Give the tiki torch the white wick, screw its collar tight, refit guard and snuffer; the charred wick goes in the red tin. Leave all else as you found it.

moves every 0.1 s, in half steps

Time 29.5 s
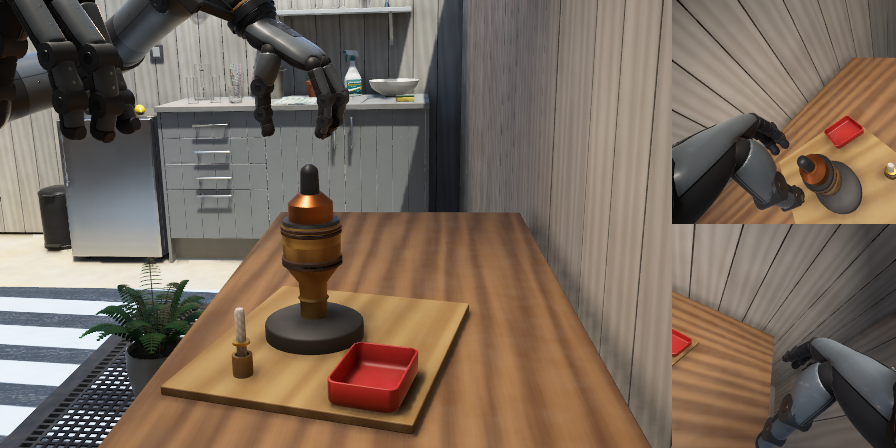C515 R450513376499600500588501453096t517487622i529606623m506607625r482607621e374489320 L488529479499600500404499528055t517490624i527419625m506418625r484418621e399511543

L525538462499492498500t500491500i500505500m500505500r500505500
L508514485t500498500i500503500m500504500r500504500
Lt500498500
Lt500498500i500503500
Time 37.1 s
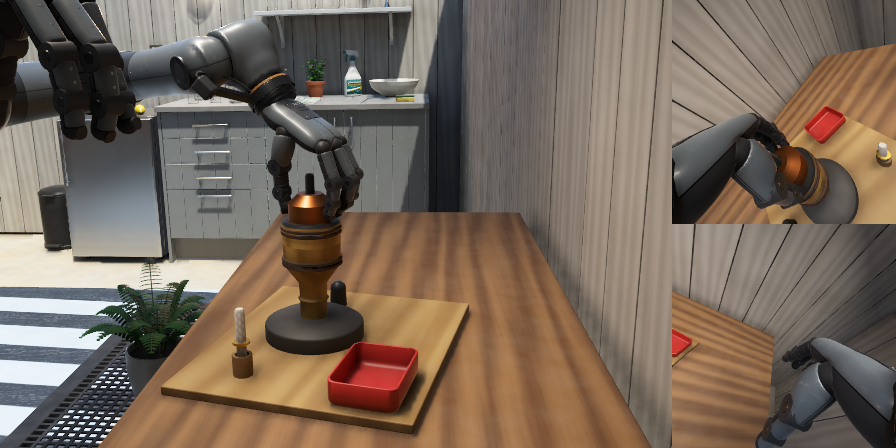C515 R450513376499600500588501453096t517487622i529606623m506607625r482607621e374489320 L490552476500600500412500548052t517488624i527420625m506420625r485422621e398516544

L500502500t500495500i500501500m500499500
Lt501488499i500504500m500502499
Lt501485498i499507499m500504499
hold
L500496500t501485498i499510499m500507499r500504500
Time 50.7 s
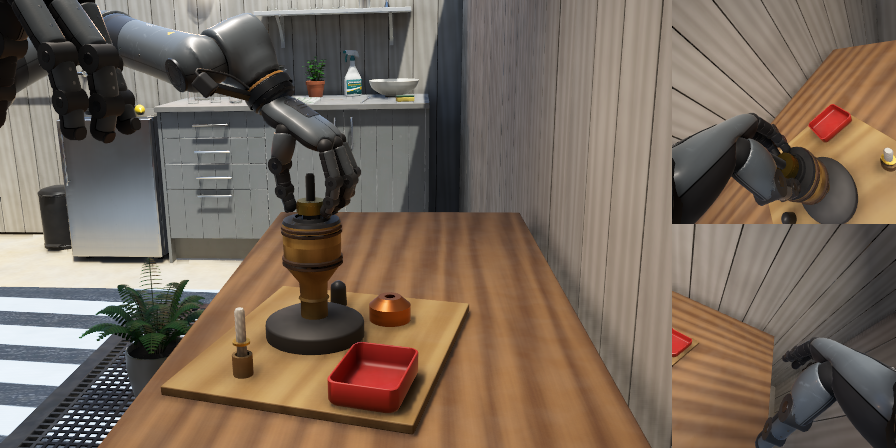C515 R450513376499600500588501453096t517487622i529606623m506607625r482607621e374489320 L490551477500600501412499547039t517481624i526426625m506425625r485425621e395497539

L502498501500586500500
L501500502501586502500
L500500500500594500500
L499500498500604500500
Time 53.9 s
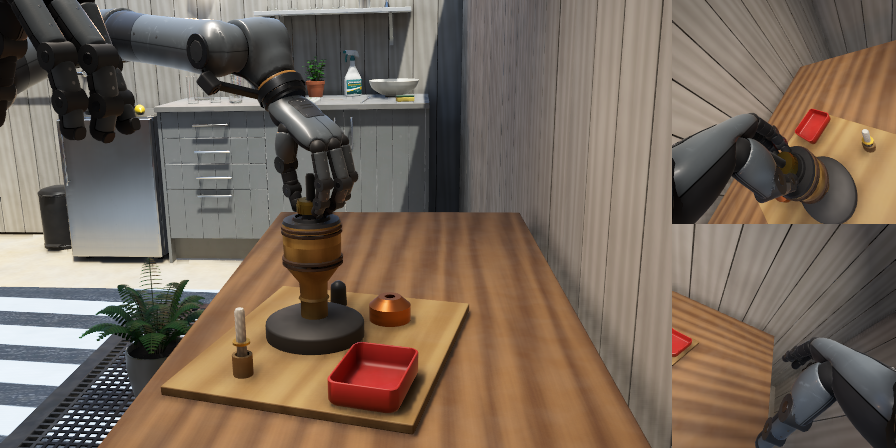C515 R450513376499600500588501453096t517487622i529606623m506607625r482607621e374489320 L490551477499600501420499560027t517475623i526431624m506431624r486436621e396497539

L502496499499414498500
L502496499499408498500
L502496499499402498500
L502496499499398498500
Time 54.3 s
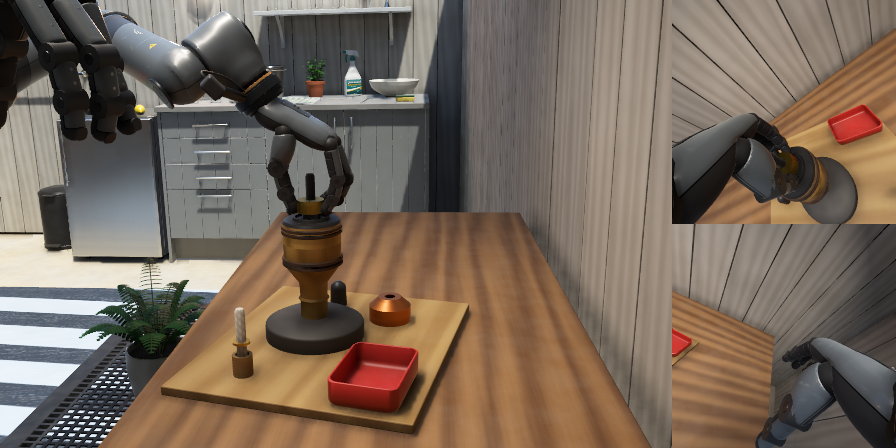C515 R450513376499600500588501453096t517487622i529606623m506607625r482607621e374489320 L490551477500600501400500494027t517475623i526431624m506431624r486436621e399495538

L502496501500394500500
L503498503500392500500
L501498504500392500500
L501498504501390502500e590492442
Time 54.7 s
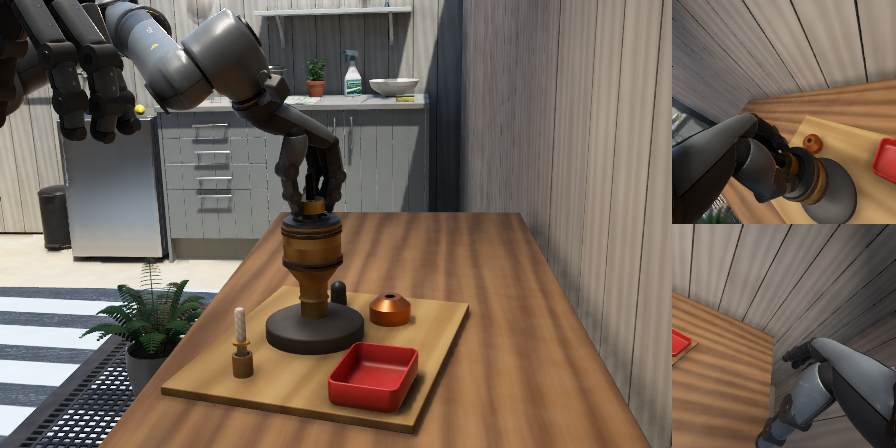C515 R450513376499600500588501453096t517487622i529606623m506607625r482607621e374489320 L491551477501600499435500424027t517475623i526431624m506431624r486436621e417493530

L499498504502390501500
L499498504502390501500
L497498505501394502500e553490444
L497498505501428502500
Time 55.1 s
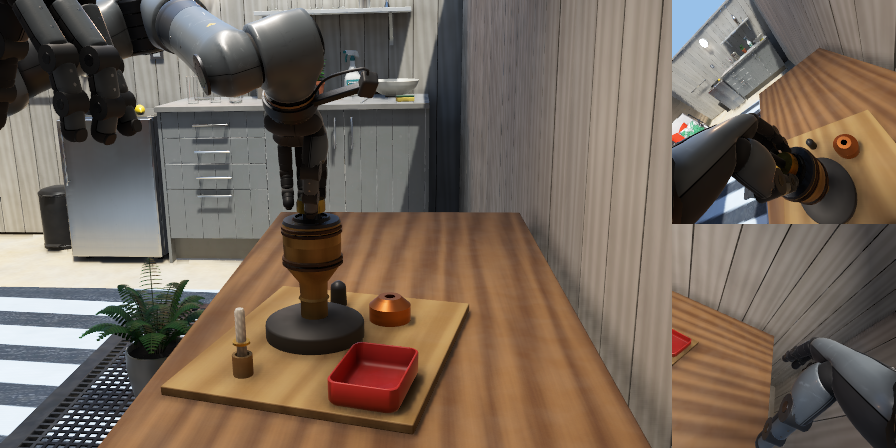C515 R450513376499600500588501453096t517487622i529606623m506607625r482607621e374489320 L491551477501600500511500401027t517475623i526431624m506431624r486436621e432492517

L497498503501470502500
hold
hold
L495498504501502502500t502480494i499511497m500506498
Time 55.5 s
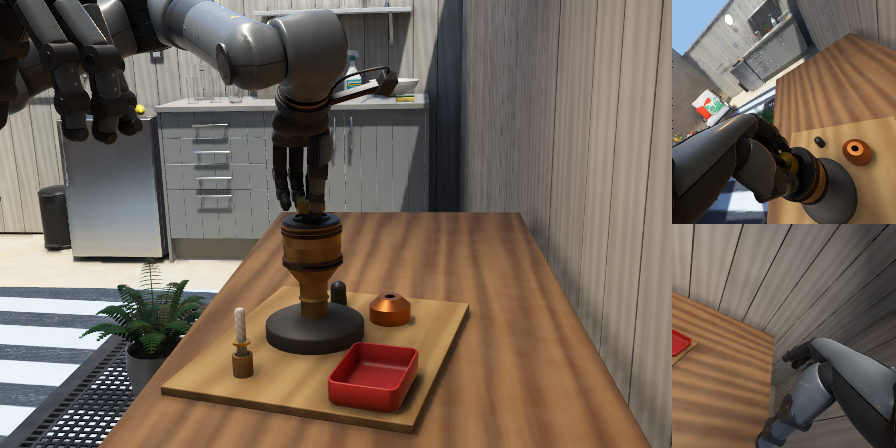C515 R450513376499600500588501453096t517487622i529606623m506607625r482607621e374489320 L491551477501600500524500403027t517475623i526431624m506431624r486436621e434491515

Lt501492498i500505499m500503499
L495498505500502500500t500501500i500499500m500499500
L497498505500504500500r500499500
L497500503t499500500i500498500m500498500r500497500
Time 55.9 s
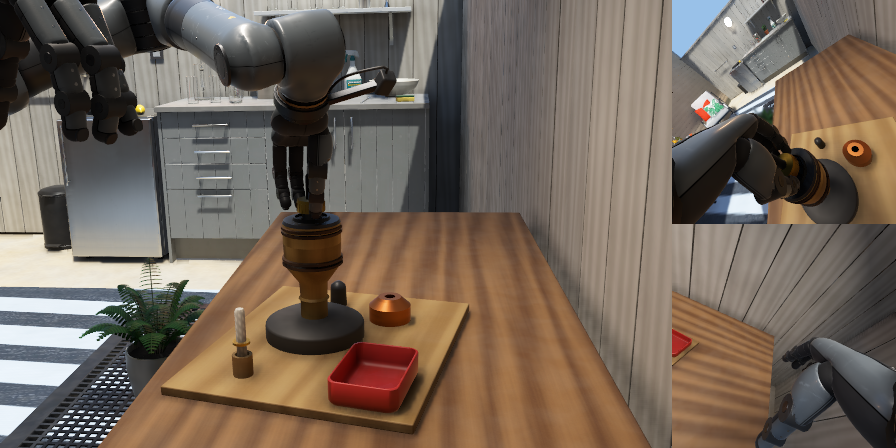C515 R450513376499600500588501453096t517487622i529606623m506607625r482607621e374489320 L491550477501600501523501403032t517479624i526431624m506431624r486436621e433491516

L496502501499510502500t500500499i500497500m500497500r500496500
L498502501499544502500t500502499i500495500m500495500r500495500
L500500500500582500500i500498500m500497500
L498498501500602500500t500502500
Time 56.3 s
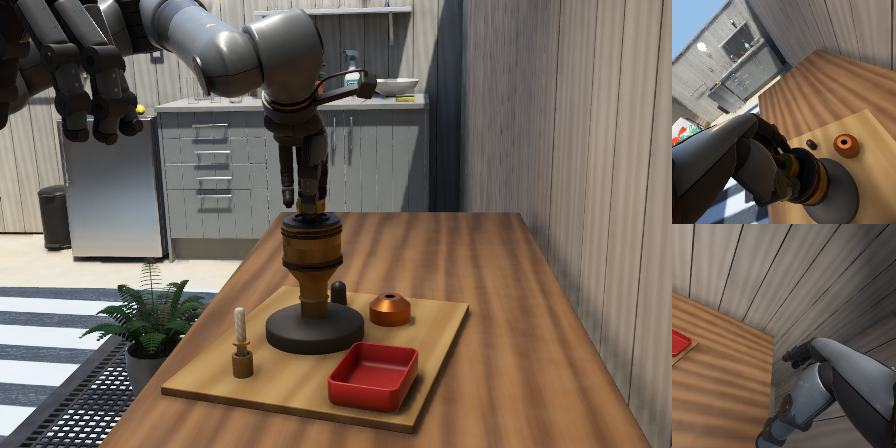C515 R451513376499600500588501453096t517487622i529606623m506607625r482607621e374489320 L491551477500600501490501401038t517481623i526426624m506426624r485431621e429492520

L498498501500606500500
L499498498498608501500r500496500
L499498496498610501500i500499500r500495500
L499498498499610498500t500499500e404512549
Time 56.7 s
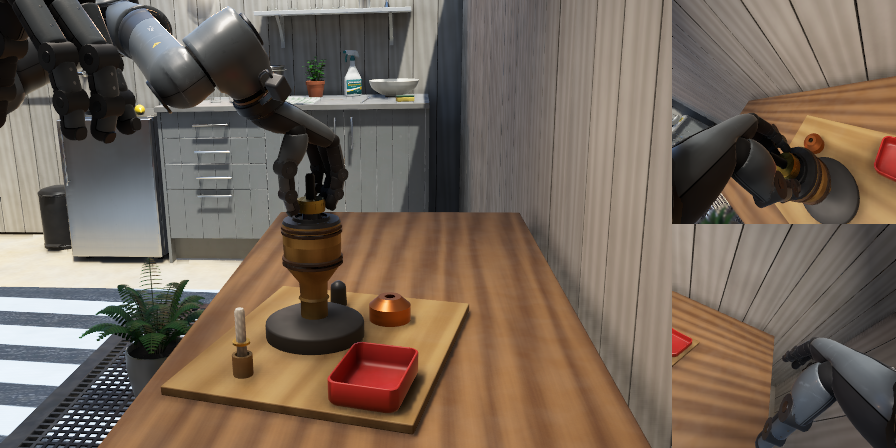C515 R450513376499600500588501453096t517487622i529606623m506607625r482607621e374489320 L491551477499600501420500440039t517482623i526427624m506426624r485427621e412493533

L499498498499608498500
L499498498498606501500e423518530
L500500500498604501500
L502498499498598499500
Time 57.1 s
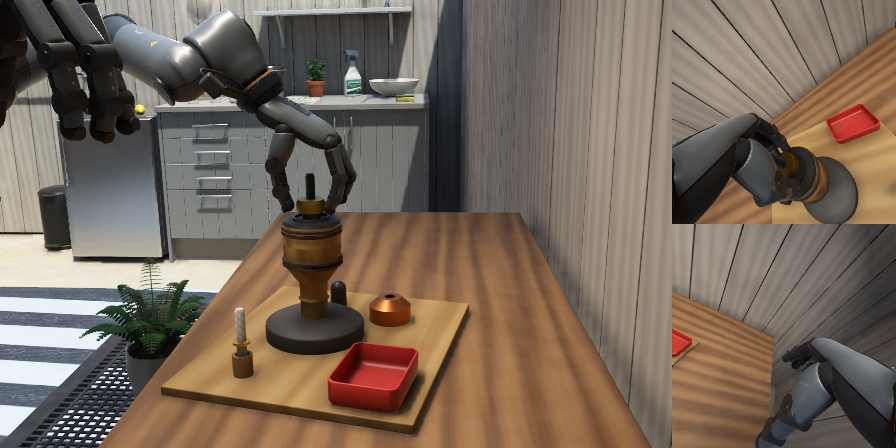C515 R450513376499600500588501453096t517487622i529606623m506607625r482607621e374489320 L490551477499600501401499516038t517481623i526426624m506426624r485425621e397497539

L502498501498590499500
L502498501498586501500e509512502
L502498501498586501500
L501500502500590500500
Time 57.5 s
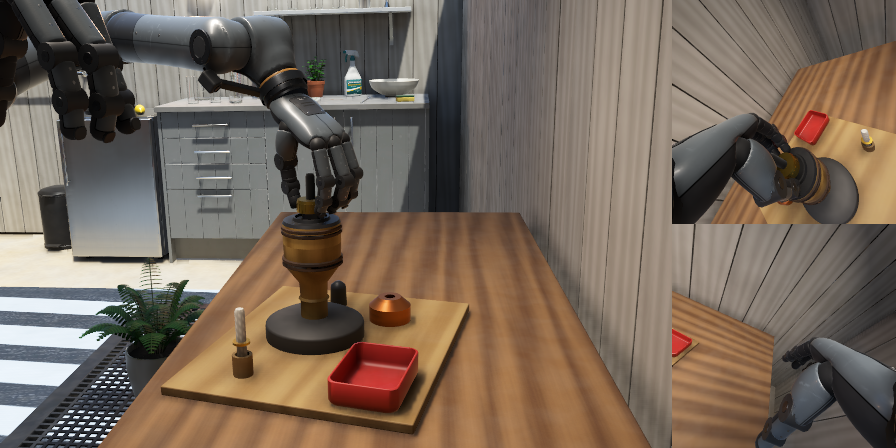C515 R450513376499600500588501453096t517487622i529606623m506607625r482607621e374489320 L490551477500600501427499569038t517481623i526426624m506426624r485425621e398498539

L500500500500598500500
L500498500501606502500
L500498500501608502500
L500500500501608502500
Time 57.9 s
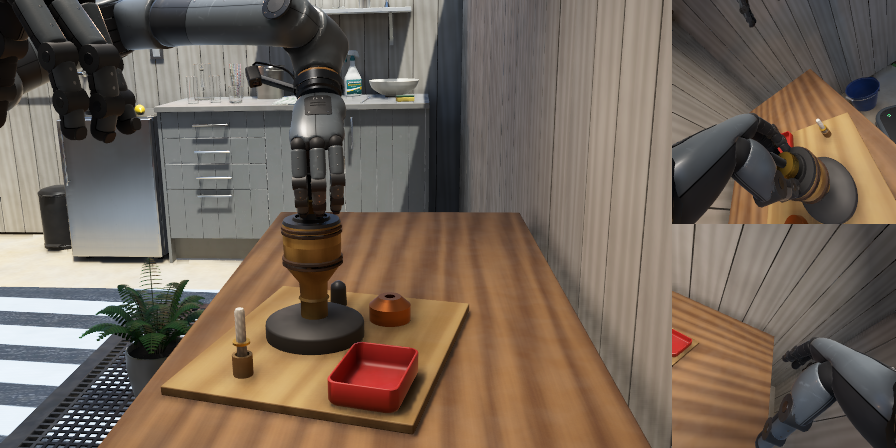C515 R450513377499600500588501453096t517487622i529606623m506607625r482607621e374489320 L490551478500600501495499600038t517481623i526426624m506426624r485425621e413494532

L500502500501610502500
L500502500501610502500e581472426
L500502500501608502500
L500500500502600501500
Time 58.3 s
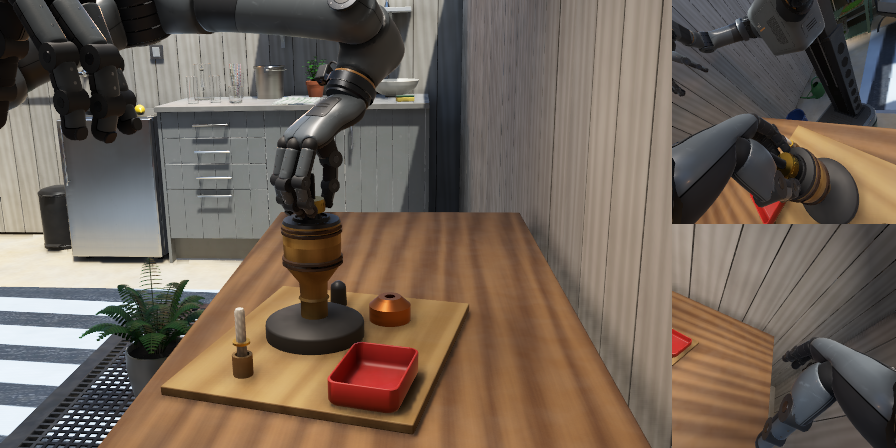C515 R450513376499600500588501453096t517487622i529606623m506607625r482607621e374489320 L490550477501600499570500571038t517481623i526426624m506426624r485425621e430489518

L499502502502564501500
hold
hold
L499500502502500499500
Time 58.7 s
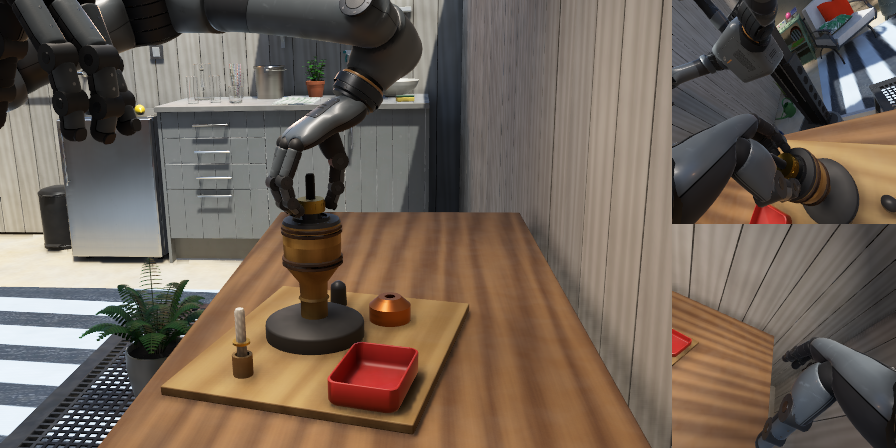C515 R450513376499600500588501453096t517487622i529606623m506607625r482607621e374489320 L490550478500600500592500540038t517481623i526426624m506426624r485425621e434489513

Lt500498500i500502500m500503500r500504499
Lt500492500i499507500m500508500r501509499
L501500498500498500500t500489500i499511500m500512500r501512500
L500500500500496500500t500495500i499508500m500504500r500505500
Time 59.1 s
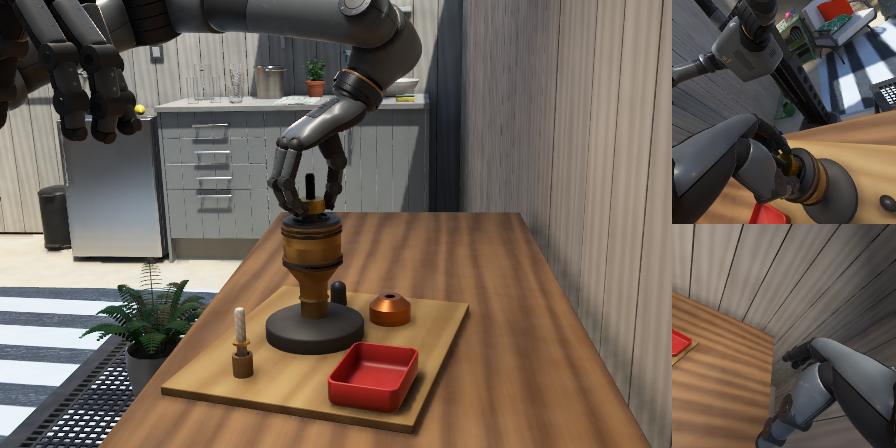C515 R450513376499600500588501453096t517487622i529606623m506607625r482607621e374489320 L490550477500600500591500540030t517477624i526431625m506431625r486434621e434489513

L500500500500490500500t500493498i500501499m500501498
L502502499500456500500t501484495i500505497m500503497
L502500499500416500500t503477493i499509496m500505497
L499498498499398498500t502480494i499510497m500507498
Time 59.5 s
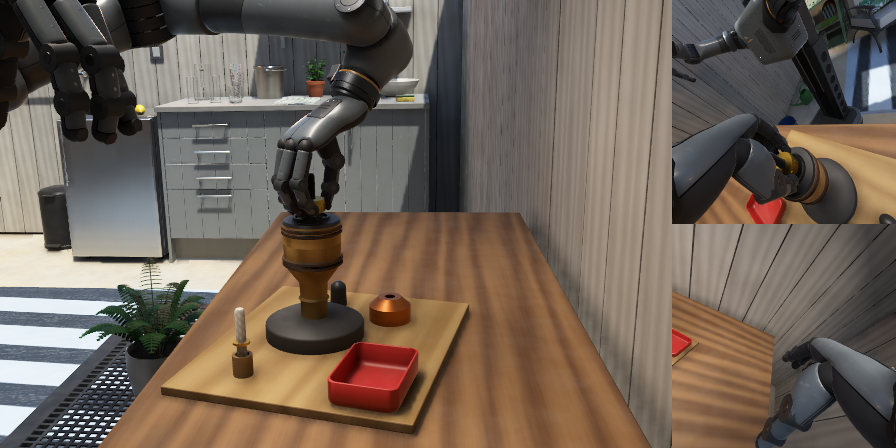C515 R450513376499600500588501453096t517487622i529606623m506607625r482607621e374489320 L491551478500600501579500561028t517475623i526431624m506430624r486435621e430490519

L499496498499394498500t502480495i499513498m500509498r500501500
L499496498500392500500i499513497
L501498498500392500500
L501498498499394498500e411536554
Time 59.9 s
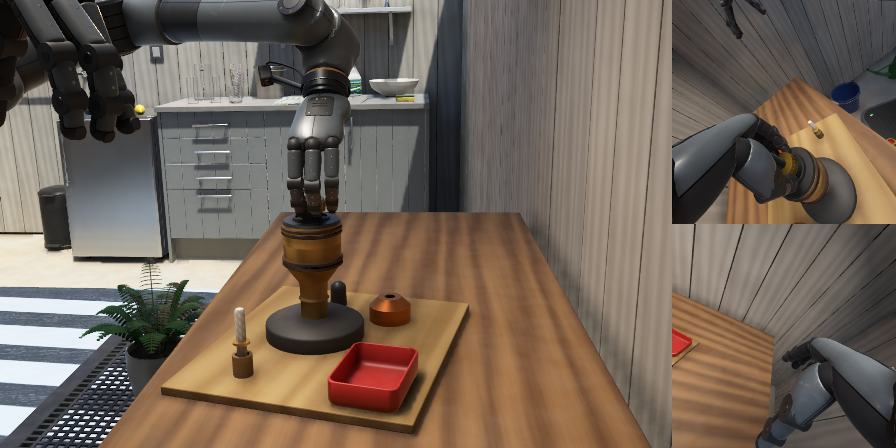C515 R450513377499600500588501453096t517487622i529606623m506607625r482607621e374489320 L490551477500600501510499600028t517475623i526431624m506430625r486435621e412494533

L504498499499396498500
L504498499499402498500
L504498499499408498500
L504498499499410498500
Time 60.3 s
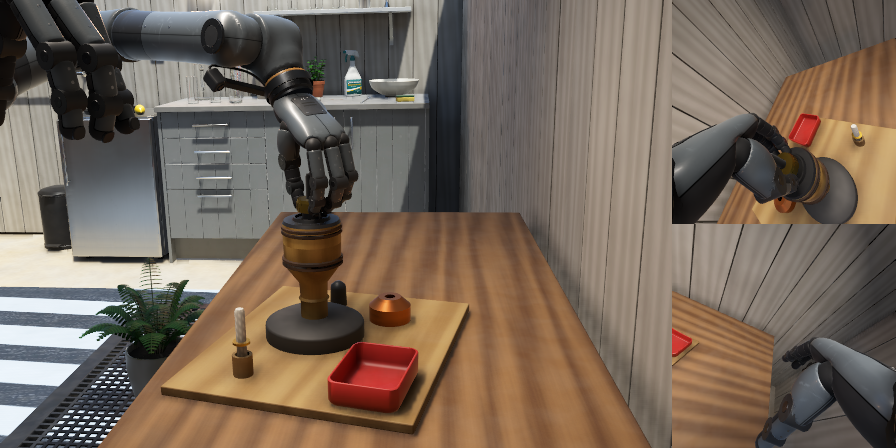C515 R450513376499600500588501453096t517487622i529606623m506607625r482607621e374489320 L490551477500600501431499573028t517475623i525432624m506431625r486436621e398498539

L502498499498410499500
L502498499498408499500e498494499
L502498501500404500500
L502498501500398500500
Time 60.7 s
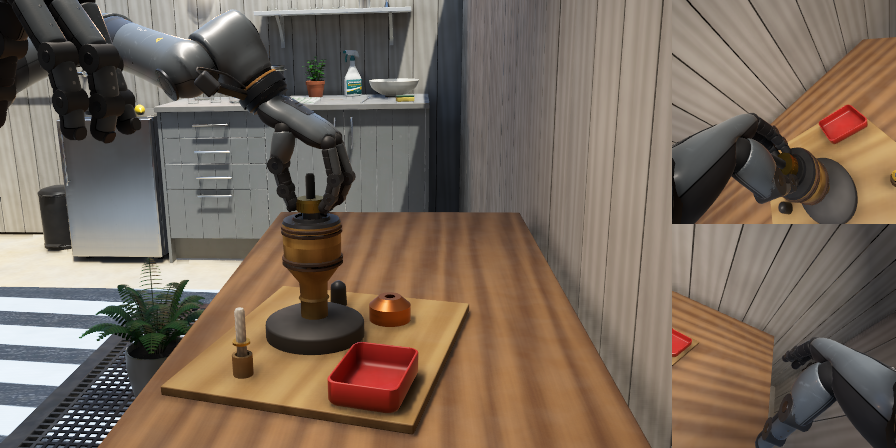C515 R450513376499600500588501453096t517487622i529606623m506607625r482607621e374489320 L490551477499600500401499511028t517475623i525432624m506430625r486436621e397496539

L502498501500394500500
L501500502500392500500
L501500504500392500500
L499500504502392499500
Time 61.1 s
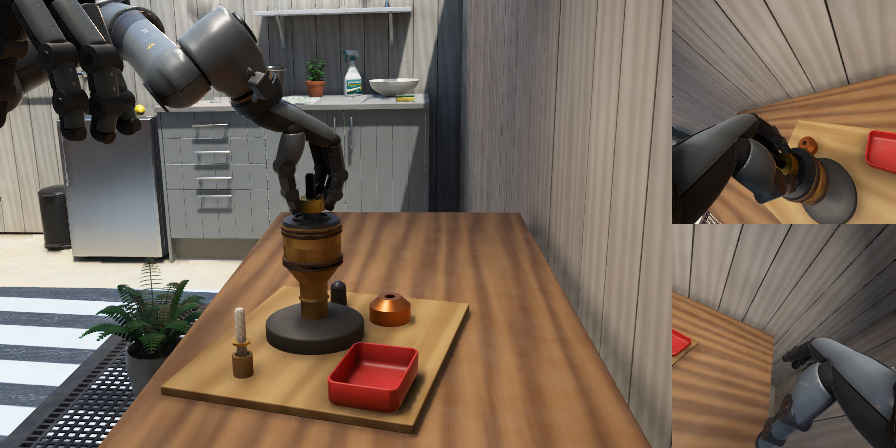C515 R450513376499600500588501453096t517487622i529606623m506607625r482607621e374489320 L491550477500600499424499435028t517475623i525432624m506431625r486436621e414493532

L499500504502390499500
L499500504500390500500e574488438
L497500505501392502500
L497498505502400501500
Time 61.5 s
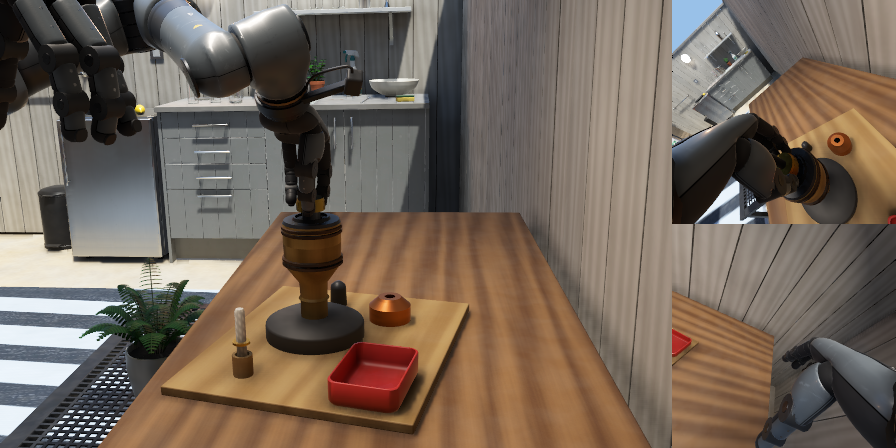C515 R450513376499600500588501453096t517487622i529606623m506607625r482607621e374489320 L491550477500600499497499400028t517475623i525432624m506431625r486436621e430491519

L497494503502438501500e524488468
L497488503500480500500
L495488504
hold
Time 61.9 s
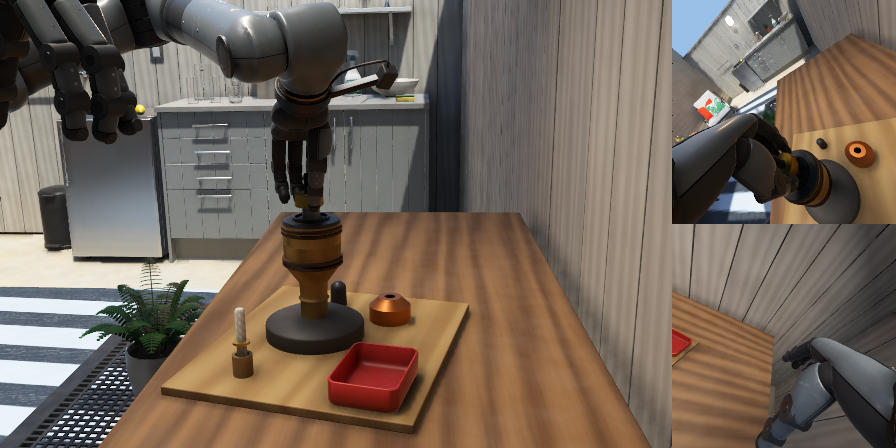C515 R450513376499600500588501453096t517487622i529606623m506607625r482607621e374489320 L491549478500600500524500403028t517475623i525432624m506431625r486436621e433490515

hold
L502500499500500500500
L500496500t502480495i499510498
L500472500t502484496i499508499m500507498e493472491
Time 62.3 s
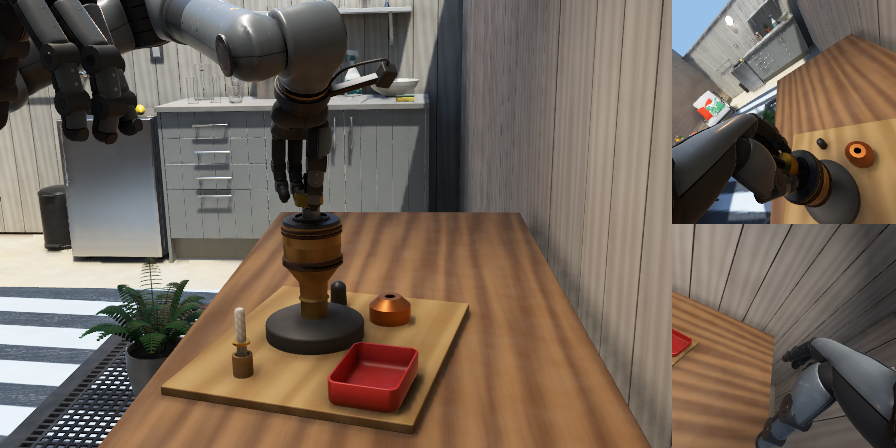C515 R450513376499600500588501453096t517487622i529606623m506607625r482607621e374489320 L490548478500600500524500403028t517475623i525432624m506431625r486436621e433490515

L500446500t501486497i500507499m500506498e486452487
L499436498500504500500t501488497i500506498e482450488
L497444505502508499500t501489497m500506498e480460495
L490472524502516499500i500505498e471488523
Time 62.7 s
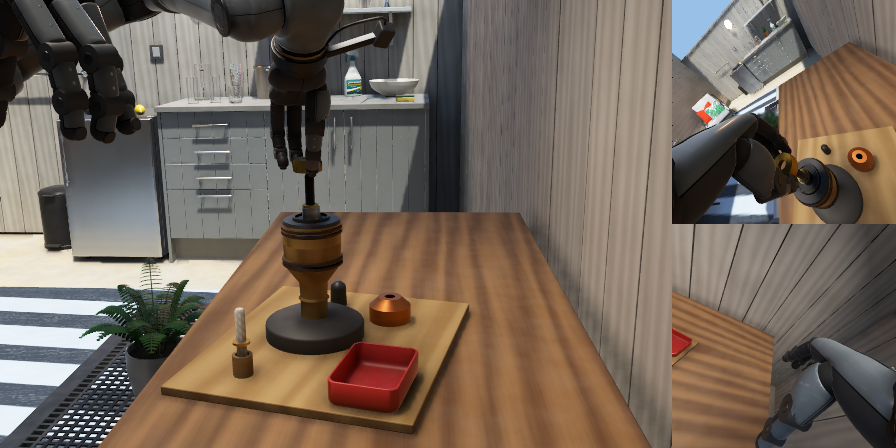C515 R450513376499600500588501453096t517487622i529606623m506607625r482607621e374489320 L490536478500600500521500402028t516476623i526431624m506430625r486436621e429480513

L484506546500528500500t502490498i500505499m500505498
L475540569500546500500i500504499
L469564583500560500500
L469582583500566500500t501491498e402590587
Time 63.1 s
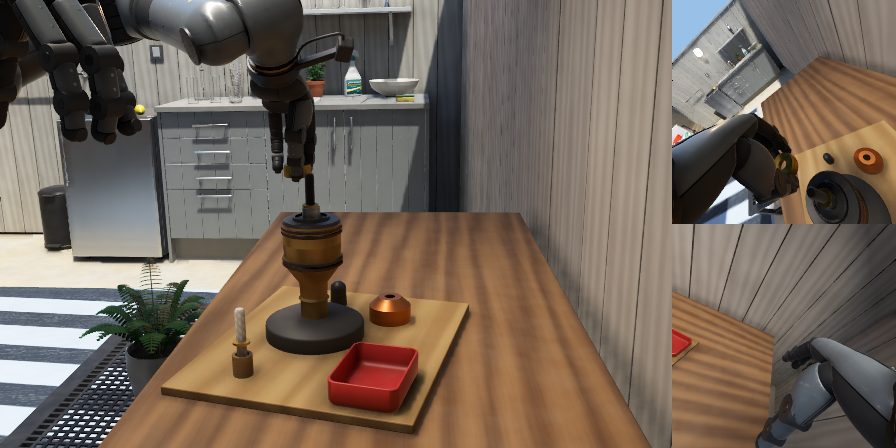C515 R450513376499600500588501453096t517487622i529606623m506607625r482607621e374489320 L485544492500600500488500401029t517476623i526431624m506430624r486436621e417492529

L471592576500568500500e385570571
L477602560501568498500t500491498e389548547
L482612540501570498500m500504499e400518530
L489622526500570500500e432484510
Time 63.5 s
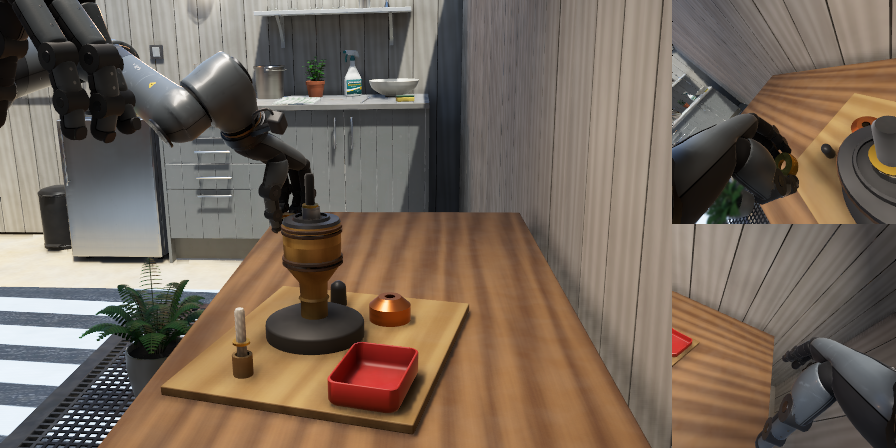C515 R450513377499600500588501453096t517487622i529606623m506607625r482607621e374489320 L480563504500600500446500416029t517476623i526431624m506430624r486436621e394503541

L495622518500566500500e468464498
L496610509498552499500e504462491
L496590501498534501500e526472491
L498558501498516501500e529488492
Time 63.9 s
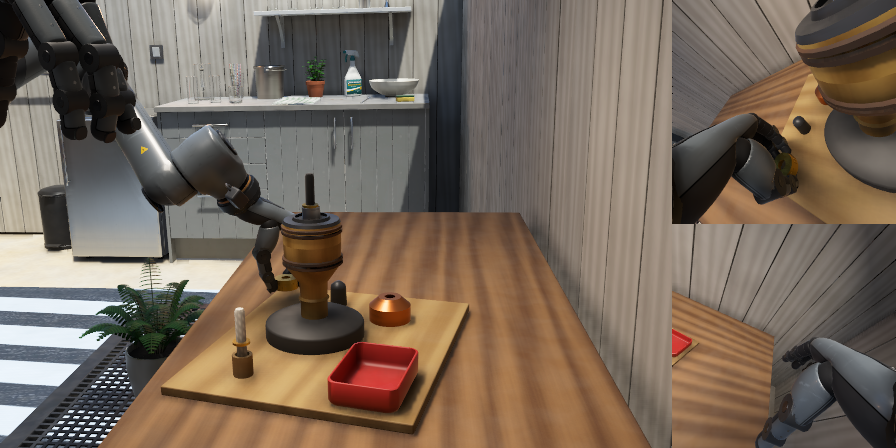C515 R450513376499600500588501453096t517487622i529606623m506607625r482607621e374489320 L479588508500600501415501448029t516476623i526431624m506430625r486436621e393496539

L500526500e517494495
L500508500
hold
L500504500500500500500
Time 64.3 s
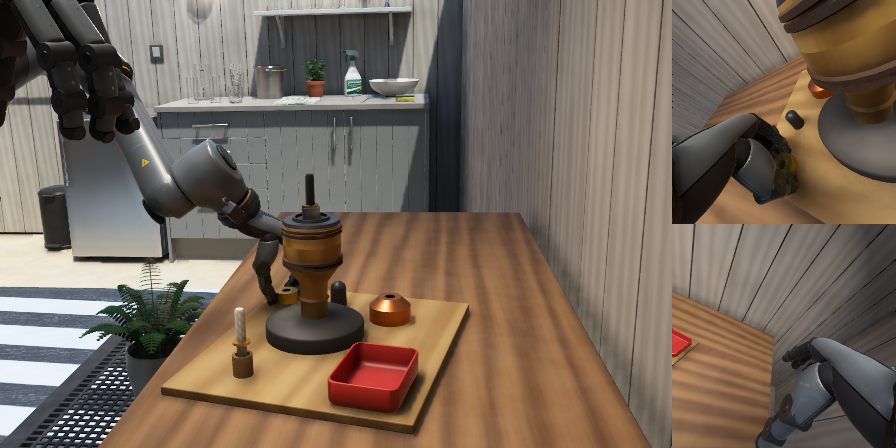C515 R450513376499600500588501453096t517487622i529606623m506607625r482607621e374489320 L479593508501600501413501452029t516476623i526431624m506430625r486436621e395495539

hold
hold
Lt501493499i500503500m500504499
L500504500498498501500t500498500i500501500m500501500
Lt500501500i500499500m500499500r500499500
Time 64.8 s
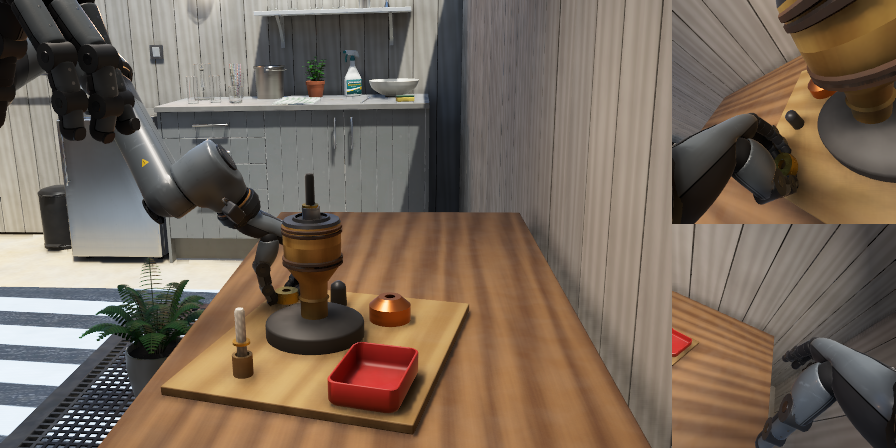C515 R450513376499600500588501453096t517487622i529606623m506607625r482607621e374489320 L479593508501600500413501451029t516476623i526431624m506430625r486436621e395495539

L500504500500496500500t500501500r500498500
Lt500502500i500498500m500498500r500497500
L500500500t500503500i500497500m500497500r500497500
L500480500t500506500i501494500m500494500r499494500
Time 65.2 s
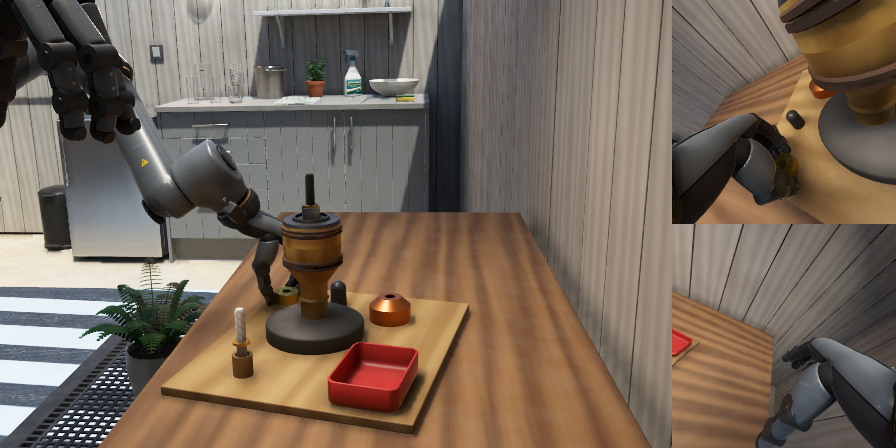C515 R450513376499600500588501453096t517487622i529606623m506607625r482607621e374489320 L479593508501600500413501450032t516477623i526429624m506428624r486433621e395495539

L501454498498506501500r499491500
L503432489490516494500t501503500i500497500r499492500
L507418479478524489500
L513404465468532488500e425498500
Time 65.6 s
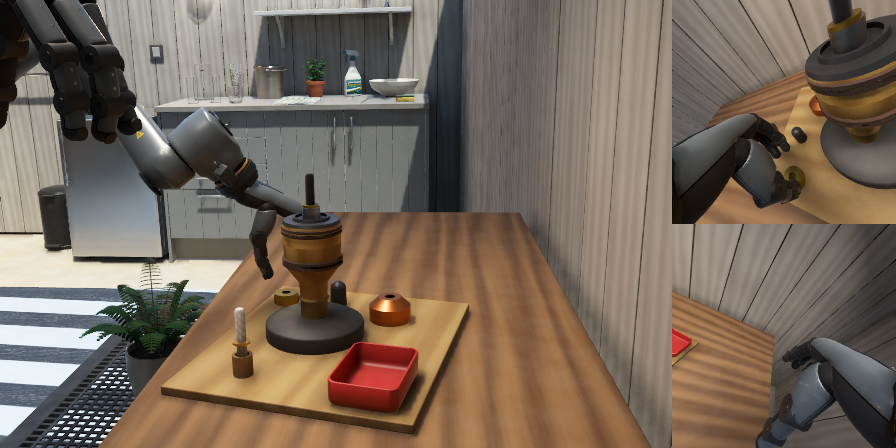C515 R450513376499600500588501453096t517487622i529606623m506607625r482607621e374489320 L480582506503600494410500457043t517483623i526424624m506423625r485424621e383493540

L518398453463538487500e439498498
L520402451464538489500e464494496
L522406452465534493500e486512502
L522408452464534497500e505530509
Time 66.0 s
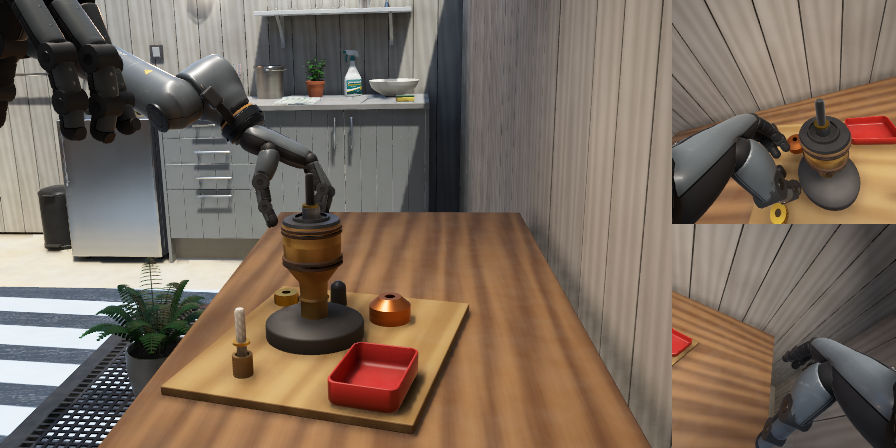C515 R450513376499600500588501453096t517487622i529606623m506607625r482607621e374489320 L484557494505593463401500486043t517483623i526424624m506423625r485423621e374494539

L522408450463536500500e527544513
L521410449463536502500
L521416449464534504500
L516436460472526504500
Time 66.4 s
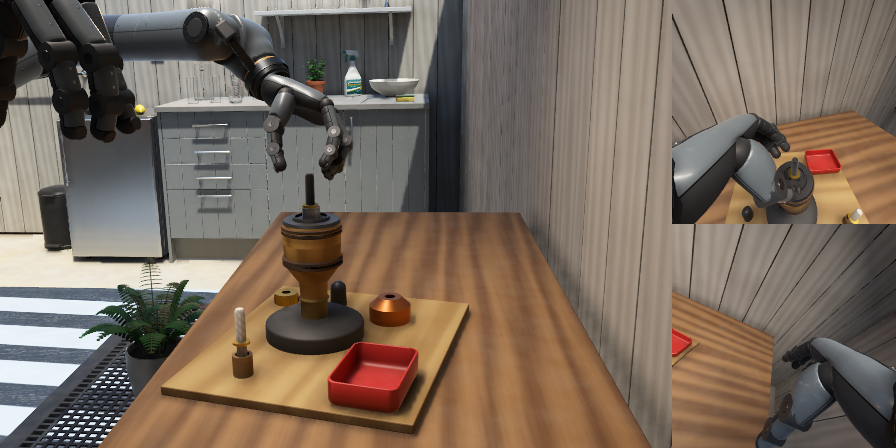C515 R450513377499600500588501453096t517487622i529606623m506607625r482607621e374489320 L489537482492579439401500513043t517483623i526424624m506423625r485423621e383502542

L508466477486514502500
L500488492494506502500
hold
hold
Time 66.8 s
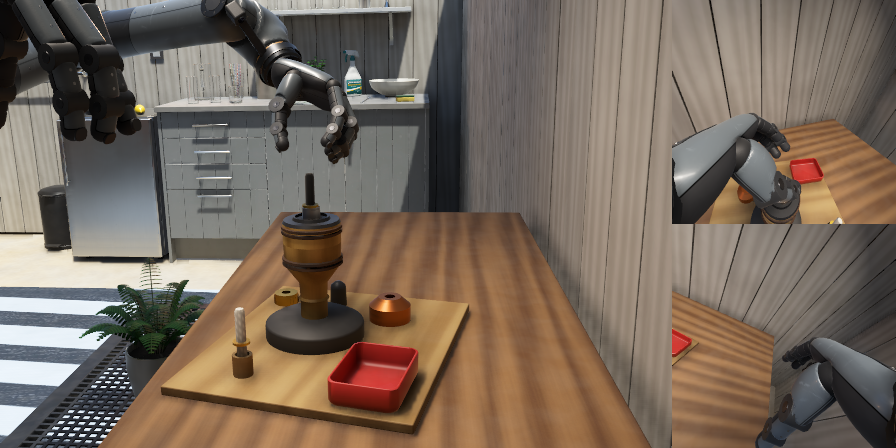C515 R450513376499600500588501453096t517487622i529606623m506607625r482607621e374489320 L490532479487574435402500520043t517483623i526424624m506423625r485423621e386503542

hold
hold
hold
L503514497t500497500i500502500m500503500r500503500
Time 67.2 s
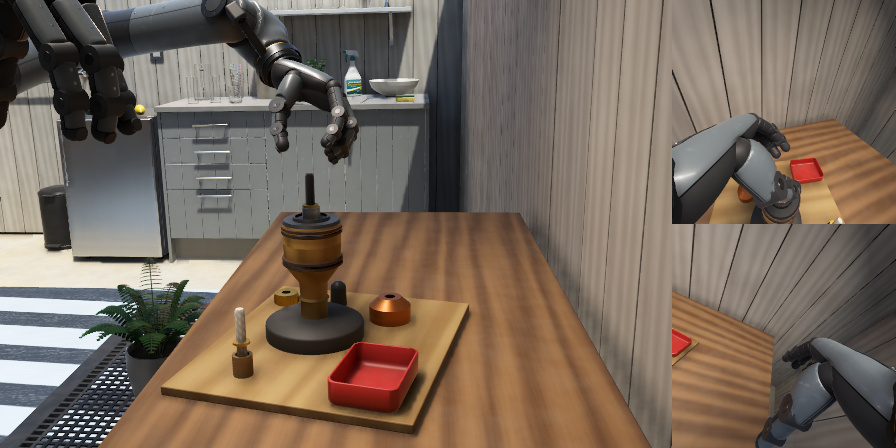C515 R450513376499600500588501453096t517487622i529606623m506607625r482607621e374489320 L490532479487574435402500520043t517483623i526424624m506423625r485423621e386503542

L507530494500498500500t500495500i500504500m500505500r500505500
L505544495i500504500m500505500
L501552498t500496500i500504500m500505500r500505500
L500548500i500504500m500505500r500505500
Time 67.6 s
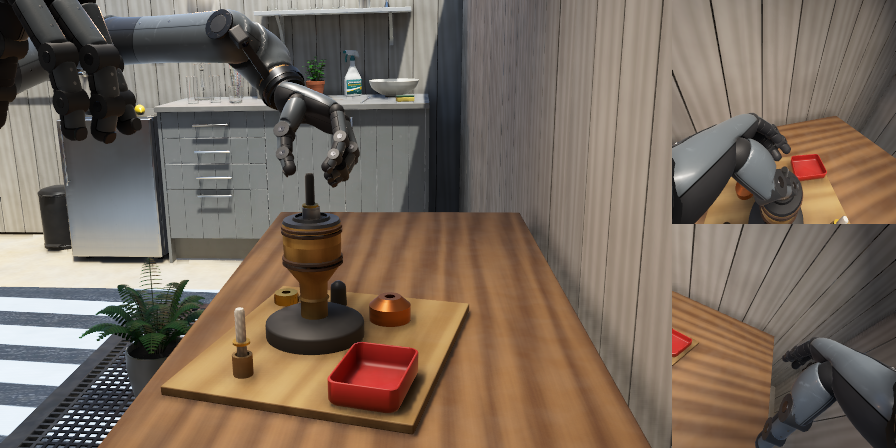C515 R450513376499600500588501453096t517487622i529606623m506607625r482607621e374489320 L491541478487574434402500519033t517478623i526428624m506428625r485428621e387502541

L498536501t500497500i500504500m500505500r500505500
L498518501t500497500i500504500m500505500r500505500
Lt500497500i500504500m500505500r500505500
Lt500497500i500504500m500505500r500505500
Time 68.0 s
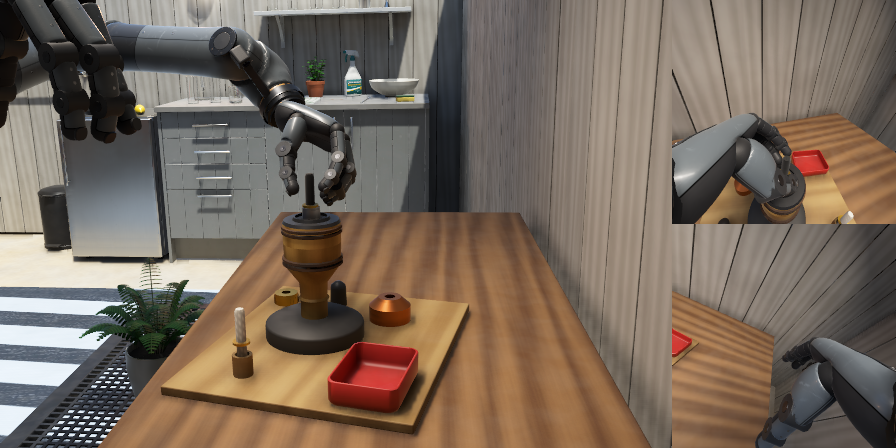C515 R450513376499600500588501453096t517487622i529606623m506607625r482607621e374489320 L491546478487574434402500519025t517475623i525432624m506434625r486434621e388502541

Lt500497500i500504500m500505500r500505500
L500500500t500497500i500504500m500505500r500505500
Lt500496500i500504500m500505500r500505500
Lt500496500i500504500m500505500r500505500
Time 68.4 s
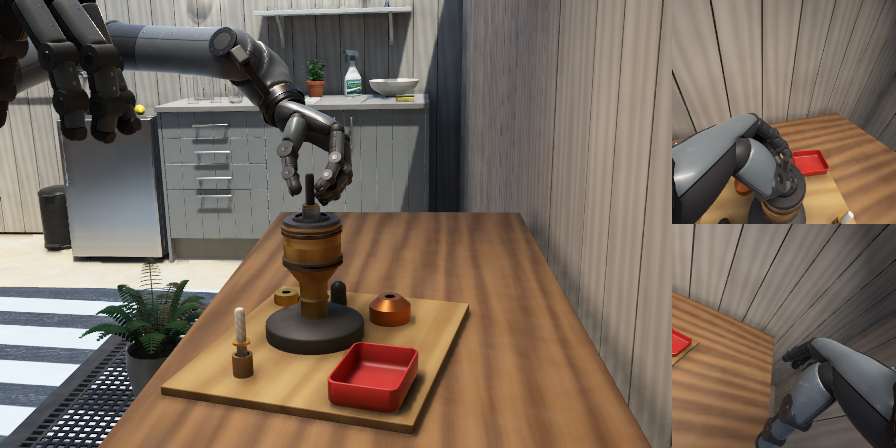C515 R450513376499600500588501453096t517487622i529606623m506607625r482607621e374489320 L491546478487575435402500519015t517471623i525438624m506441625r486441621e388502541

Lt500496500i500504500m500505500r500505500
Lt500496500i500504500m500505500r500505500
Lt500501500i500504500m500500499r500504500
Li500505500
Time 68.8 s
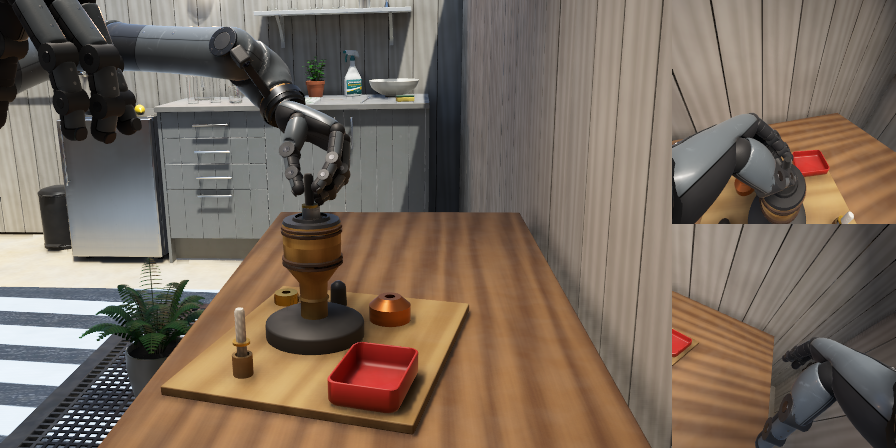C515 R450513376499600500588501453096t517487622i529606623m506607625r482607621e374489320 L491546478487575435402500519009t517469624i524443625m506444625r487447621e388502541

Li500505500
L499496498t500499500r500501500
L500476500t500494499i500501499m500502500r500501500
L500454500t501489497i500503498m500503499
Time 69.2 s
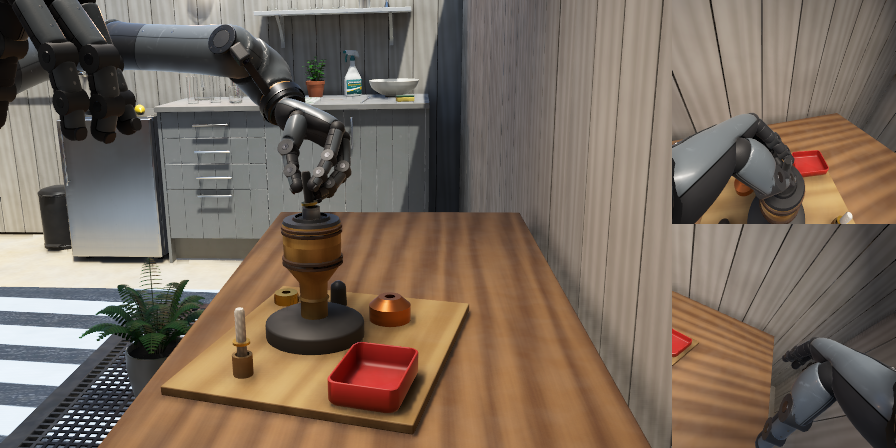C515 R450513376499600500588501453096t517487622i529606623m506607625r482607621e374489320 L491544478487575435402500519008t517469623i524446625m506444624r487449621e388502541

L500440500t500494499i500501499m500502500e496506501
L501440498504500499500t500495499i500503499m500502499
L511460489510500499500t500494499i500504499m500503499
L525488477518502497500t501493498i500505498
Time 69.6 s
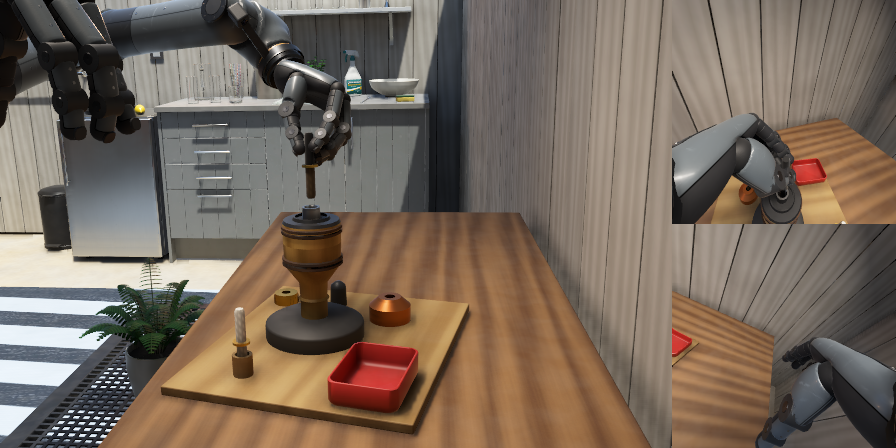C515 R450513376499600500588501453096t517487622i529606623m506607625r482607621e374489320 L491533478488576436402500519006t517467623i524446624m506444625r487449621e389501541

L544516463531504493500t501491498i500506498m500504499r500502500
L558540453541504491500m500505498
L561558442549504489500t501489497i499506498
L554568433553504488500t501488496i499507497
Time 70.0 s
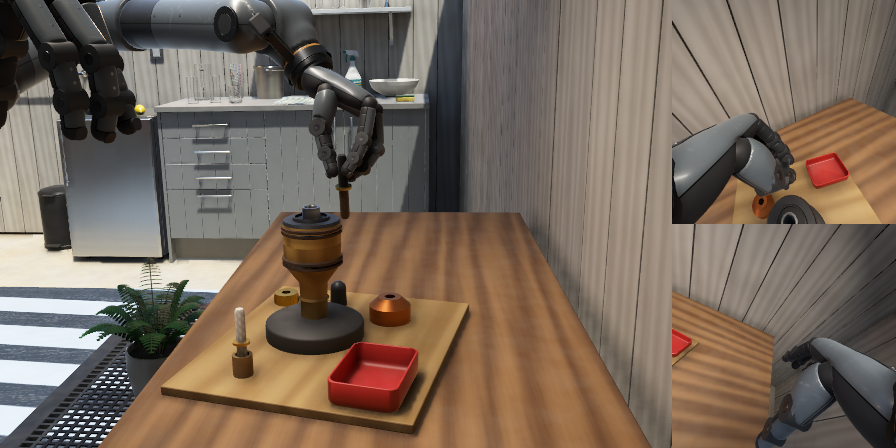C515 R450513376499600500588501453096t517487622i529606623m506607625r482607621e374489320 L503540469491593463402499522004t517466623i524446624m506444625r487451621e405494536

L539576425554504485500m500505497
L523582419555504483500
L509586412557504482500t501489497
L498588411558504484500e602514418
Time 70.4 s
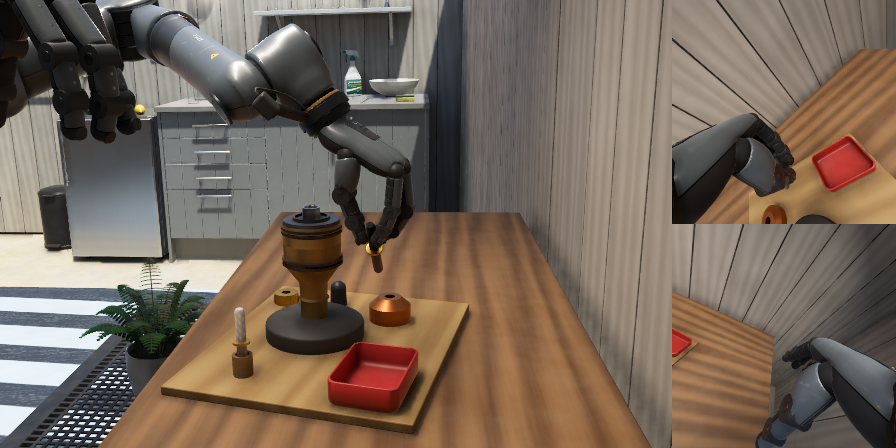C515 R450513376499600500588501453096t517487622i529606623m506607625r482607621e374489320 L510558453501600505403499525004t517466623i524447624m506444624r487451621e426495524

L490588411556504485500e600520402
L486582411555506483500e593528387
L480578420550506484500e578534383
L480564435542504486500e556534395
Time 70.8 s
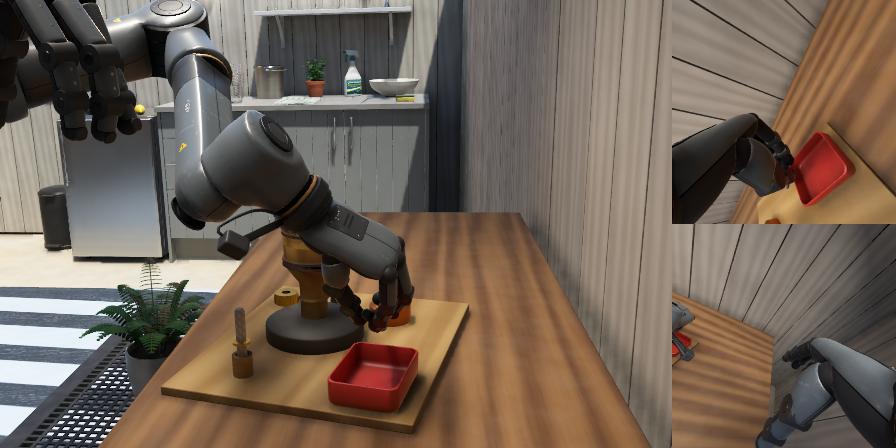C515 R450513376499600500588501453096t517487622i529606623m506607625r482607621e374489320 L508576435512589545404500528004t517466623i524447624m506444624r487451621e446501501

L488536464525502491500e529522434
L495510489
L499500502
hold
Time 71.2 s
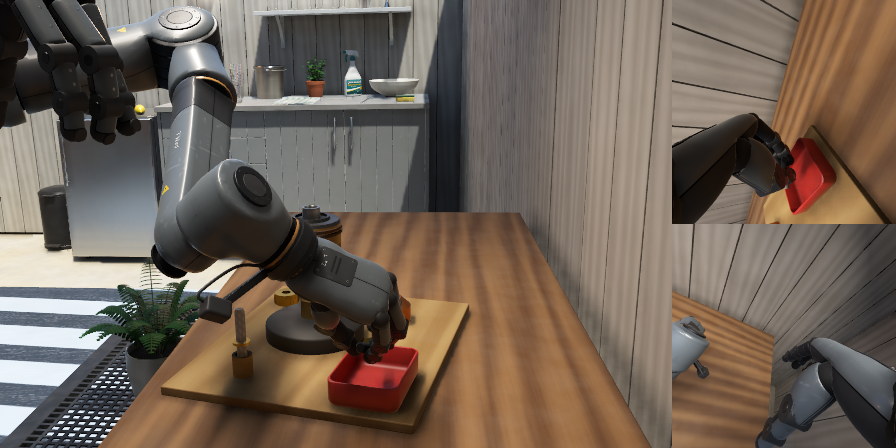C515 R450513376499600500588501453096t517487622i529606623m506607625r482607621e374489320 L507580431516583554404500528004t517466623i524447624m506444624r487451621e450503492

hold
hold
L499500498
L499500498
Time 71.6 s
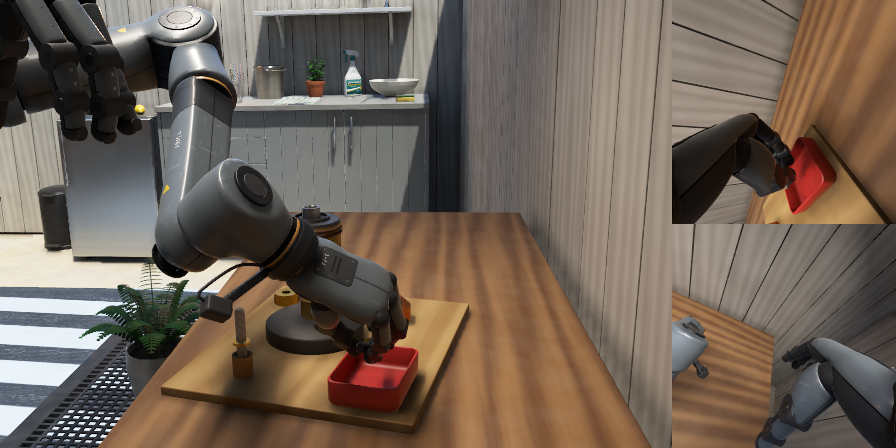C515 R450513376499600500588501453096t517487622i529606623m506607625r482607621e374489321 L507580431516583554404500528004t517466623i524447624m506444624r487451621e450503492

hold
hold
hold
L507510511504500499500
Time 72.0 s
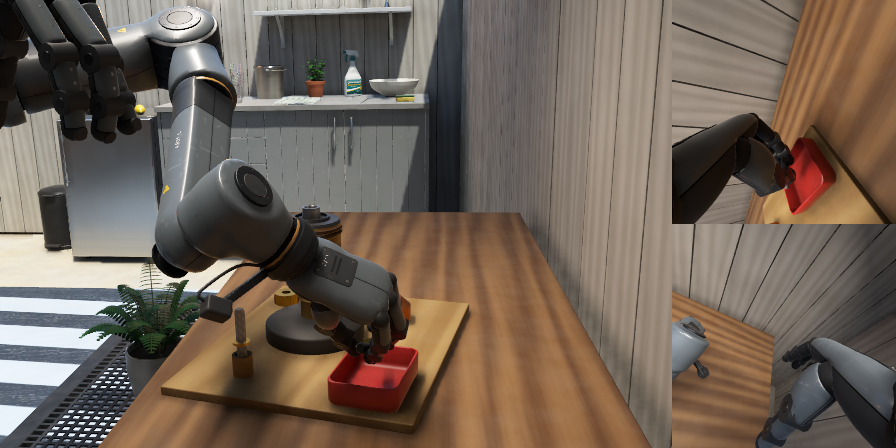C515 R450513376499600500588501453096t517487622i529606623m506607625r482607621e374489320 L507580431516583554404500529004t517466623i524447624m506444624r487451621e450503492

L514522519506500498500
L513532517506500498500i500505498m500506497
L507536511506500498500
L502536506
